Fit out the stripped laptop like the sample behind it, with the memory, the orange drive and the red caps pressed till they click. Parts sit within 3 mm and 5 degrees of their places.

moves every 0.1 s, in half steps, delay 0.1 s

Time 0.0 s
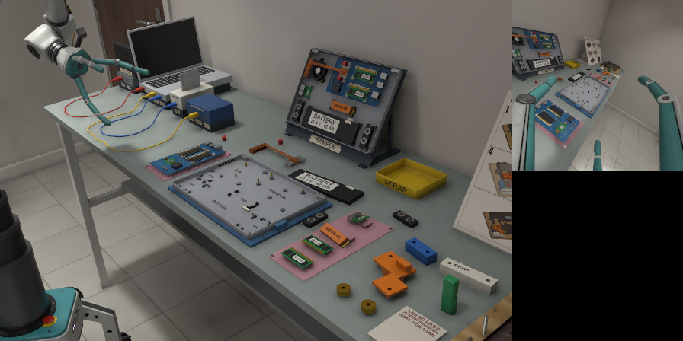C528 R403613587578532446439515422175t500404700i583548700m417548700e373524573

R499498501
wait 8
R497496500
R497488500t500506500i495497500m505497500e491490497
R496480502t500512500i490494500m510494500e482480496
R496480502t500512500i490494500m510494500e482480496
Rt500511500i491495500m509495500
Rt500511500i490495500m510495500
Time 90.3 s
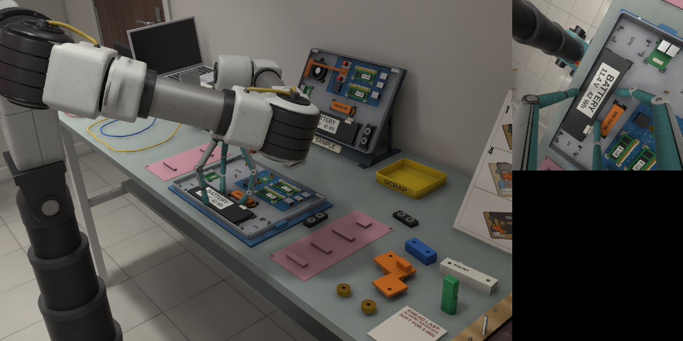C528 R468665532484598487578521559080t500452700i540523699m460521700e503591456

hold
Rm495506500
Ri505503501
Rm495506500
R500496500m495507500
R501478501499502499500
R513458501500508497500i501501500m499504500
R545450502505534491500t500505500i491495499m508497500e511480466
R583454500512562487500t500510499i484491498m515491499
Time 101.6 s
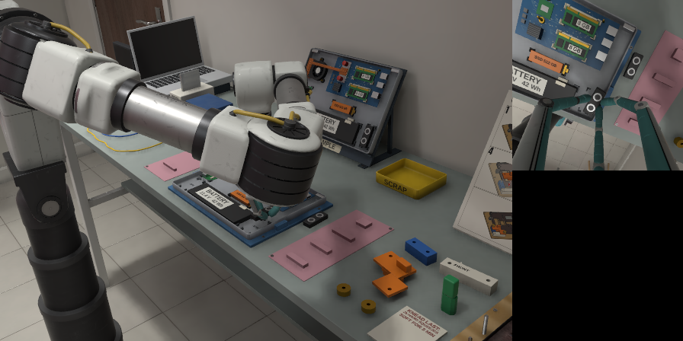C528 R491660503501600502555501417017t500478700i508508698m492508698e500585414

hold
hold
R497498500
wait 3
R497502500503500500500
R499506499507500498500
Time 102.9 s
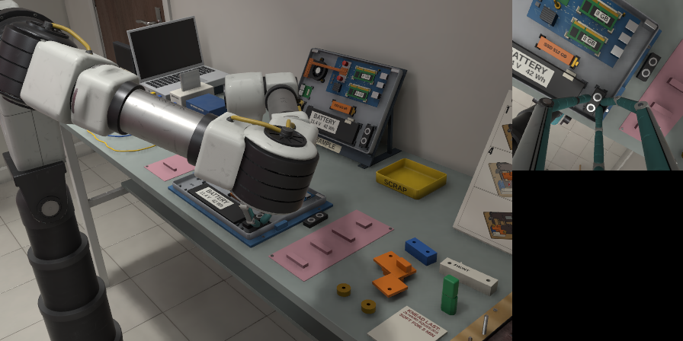C528 R488665503501600506562504421017t500478700i508508698m492508698e498587411

Rt500510497i497493498m502494498
R497500500501498499500t500503499i499498499m501498499
Rt500499500i501500500m499500500
Rt500499500i501501500m499500500
Rt500499500i502501500m498501500
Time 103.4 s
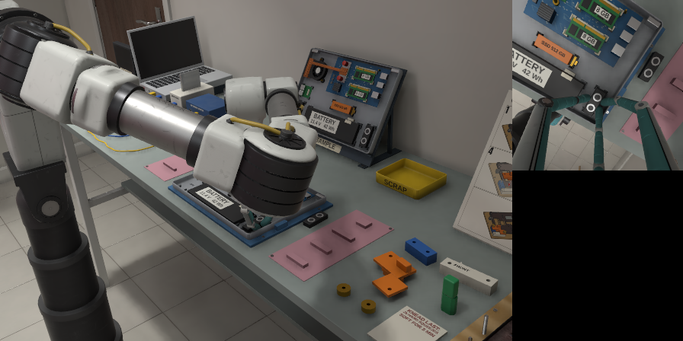C528 R488666503501600506562504422019t500477700i508509698m491508698e498587411

Rt500498500i503501500m498501500
Rt500495500i508503501m493503501
Ri510503501m490504501
Rt500499499i509503501m491503501
Rt500503499m493502501
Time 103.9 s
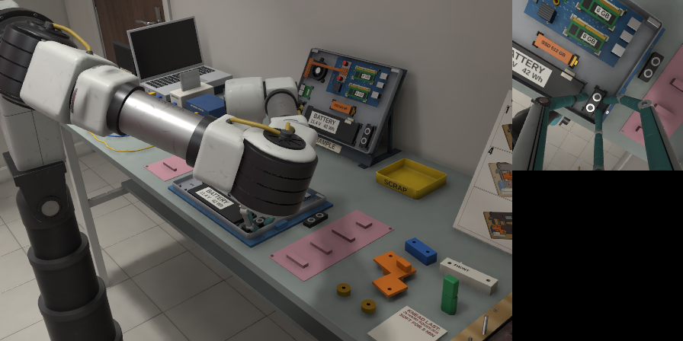C528 R488666503501600506562504422032t500471700i516512698m485511698e497587410

Rt500503500i503500501m494502502
Rm495503501
Rm496503501
Rm497504501
Rm497504501
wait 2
R500480500503508497500m497505501
R503464500507520496500t500498500i502501500m495506501
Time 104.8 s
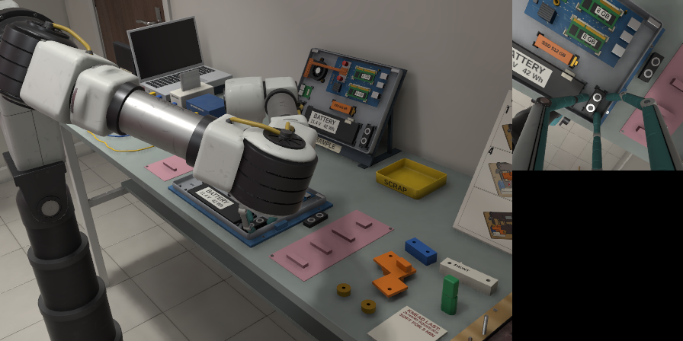C528 R488666503501600506562504422038t500474700i522513700m478511699e498587411

R513456498517544491500m495506501
R518460498527566490500t500498500m496505501
R524468498537584491500t500498500i502501500m500500499
R527474498542592493500t500497500i503502500
R530476498547594498500m500498499
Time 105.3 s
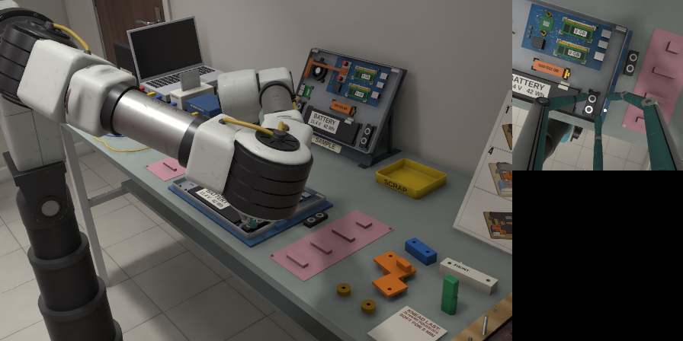C528 R491660503509598516537512408046t500472700i524514700m473517700e495585403

R531478499548594505500t500498500i502501500m499499500e459474424
R531482499547594515500t500497500i502501500m498501500
R534484499546592525500i502501500m498501500
R535488501543590533500t500497500i503502500m497502500
R538490501540590542500m498501500
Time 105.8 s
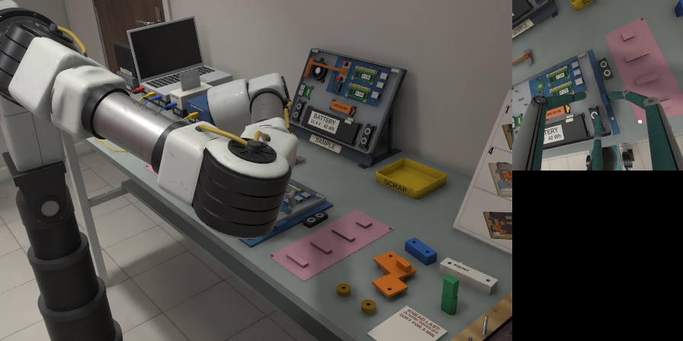C528 R498656504522591535475540412052t500467700i528516700m472516699e488581390

R540494502536588549500t500497500i503502500m497502500
R540496502531586555500m498501500
R541498503522586558500t500497500i503502500m497502500
R540500505515586559500m498501500
R540502508507588559500t500496500i503502500m497502500
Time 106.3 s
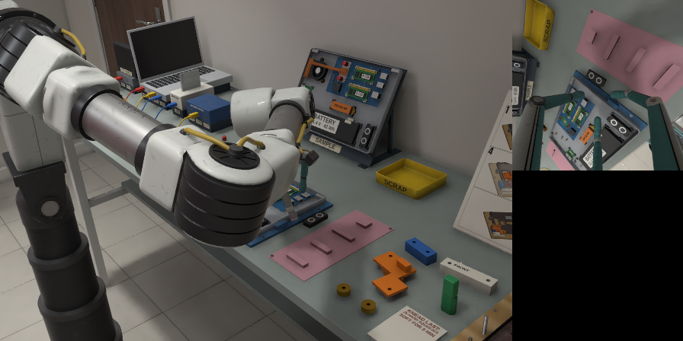C528 R506655504517588545420539454060t500463700i532518700m468518699e484579385

R538504509498588557500t500498500i502501500m498501500e522518535
R537506511487590554500t500496500i503502500m497502500
R537508511478592549500t500498500
R536510512468592542500t500496500i503502500m497502500
R534512513463592533500t500498500
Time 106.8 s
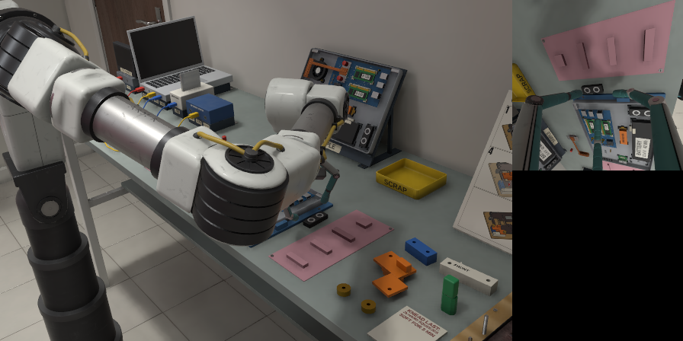C528 R514656505507593536401504510070t500458700i535521700m465521699e489584393

R533514515458592526500t500497500i503502500m497502500
R533516515457590522500
R527520512462578514500t500498500i502501500m498501500
R520524508469560509500
R510520504480538503500
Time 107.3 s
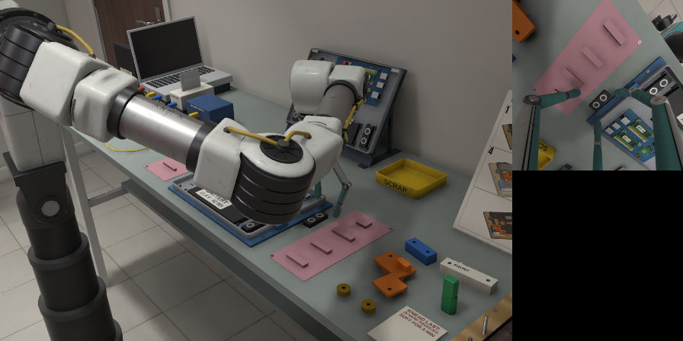C528 R521660506501600509425495565077t500455700i539523700m461523699e497590413

Ri501500500
hold
hold
hold
hold
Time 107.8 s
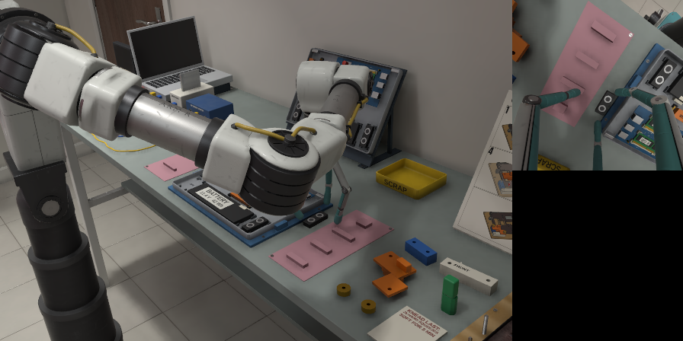C528 R522663506500600500437500577078t500454700i540523700m461523699e499592420

R497512503500498500500
R497524503
R497532503
R499532501500498497500t500503500i497499500m502499500
Rt500505500i496498500m504497500
Rt500505500i496498500
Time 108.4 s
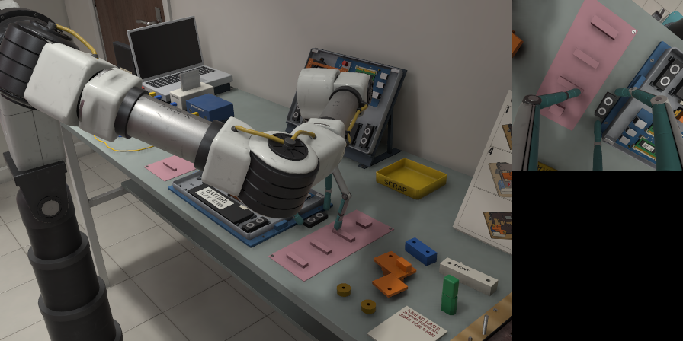C528 R522667506500600500436501577076t500456699i538522700m462522699e499593420

R496512502t500505500i496497500m504497500
Ri496497500m504498500
Ri496497500m504498500
hold
Ri500501500m500501500
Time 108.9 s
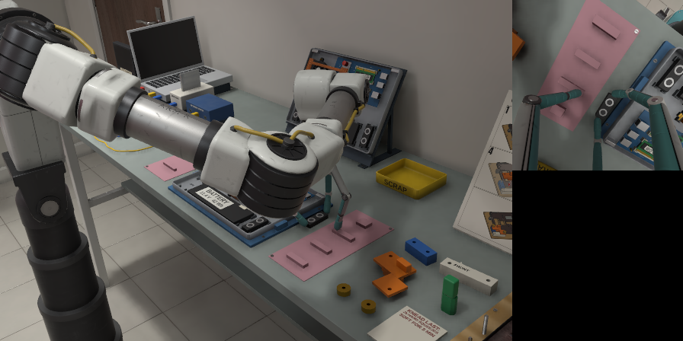C528 R523668506502600499436503577067t500457699i534519700m467519699e499593421

Ri500501500m500501500
Rt500503500i495498499m504498499
Rt500507499i489494498m510494498
hold
Rm509496499
hold
Rt500505501
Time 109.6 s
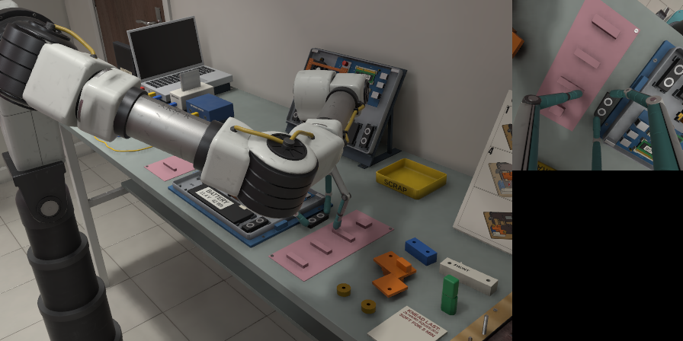C528 R522668506502600499435502576061t500459698i532515699m469516698e499594421

R497508500502500504500
hold
Rt500505500i491498499m509498499
Rt500506499i490497498m510497498
Rt500507499i489497498m511496498
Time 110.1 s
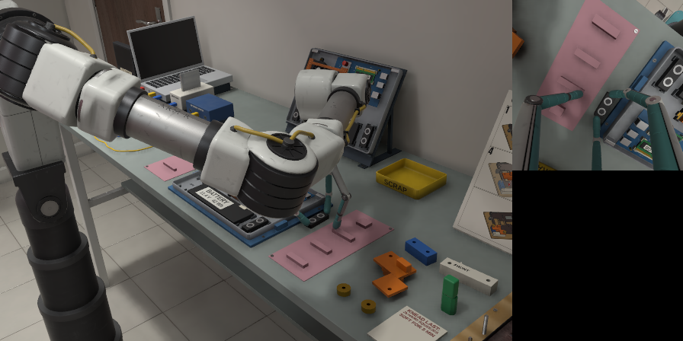C528 R522667506501600499436501576059t500460699i531515699m469515699e499594421

R497510503i489497498
R512510511
R526510522t500499502i501505501m499505501
R542508534i500507502m499506502
R548508540i499508502m497507502
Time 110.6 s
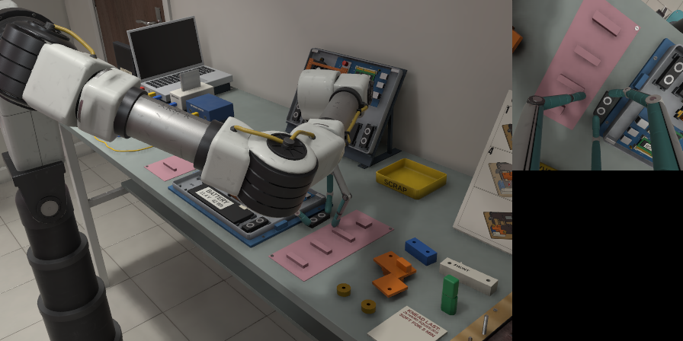C528 R525668508500600500435500576056t500466699i533514698m471515698e499594424

R553508543i497506502
R553508543m500499500
R555508544i495503502
R555508544i494501502
R555508544
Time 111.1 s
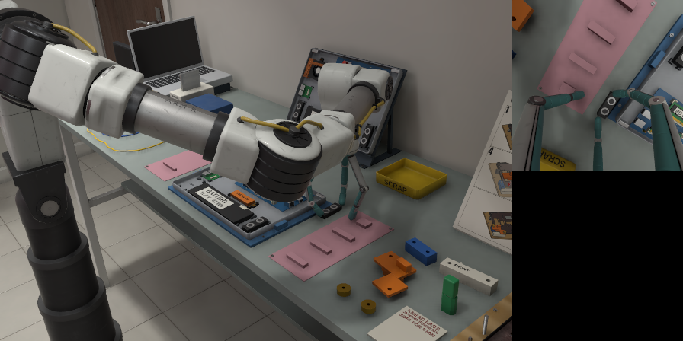C528 R535668516498600500435499576063t500464699i535521699m468519700e502594435

R555508544i492499501
R552508541
R549510539t500496500i495500501m497501500
R535510528t500491500i502503501m492504500
Rt500491500i504504501
